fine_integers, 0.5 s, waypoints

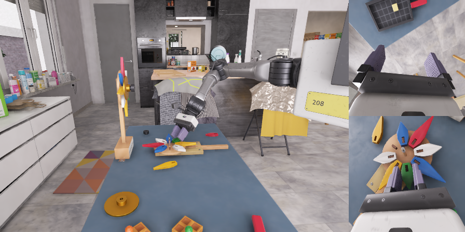R 420 -446 810, 71 21 -67, 29 -96 0, 28. L 488 235 1048, 10 -30 -95, -93 -37 2, 94. Base. Camera 857 248 1159, -49 -82 -30, -85 52 -1
41977,-44560,80991,-27359,-3973,-12183,2783,48760,23525,104836,24202,-16425,3786,9400,0,0,0

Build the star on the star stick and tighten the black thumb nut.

41974,-44558,80639,-27369,-3972,-12176,4283,48761,23522,104837,24201,-16425,3786,9400,-10,10,-1
